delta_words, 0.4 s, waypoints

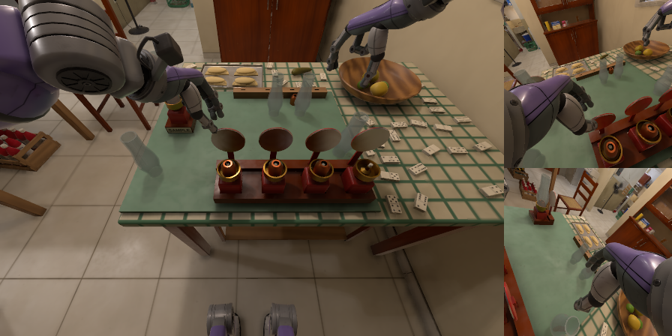R 216 218 410, 0 100 -1, -54 1 84, 73, tips 14 3 124, 24 90 126, 6 90 126, -10 41 66. L -79 258 298, 39 92 -3, -3 -2 -100, 28, tips 15 -24 124, 24 -67 126, 6 -67 125, -10 -42 60. Base. Head 0 56. Camera 479, 0 82 57, 100 0 0

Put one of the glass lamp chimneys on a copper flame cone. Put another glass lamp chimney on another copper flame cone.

R left 15 down 24 away 84 tipaway 1 cw 13 open 1t500500500i500500500m500500500r500500500 L left 94 down 1 away 5 tipaway 4 cw 32 tipleft 9 open 46t500522500i500476500m500476500r500502506 B500500500 E500499
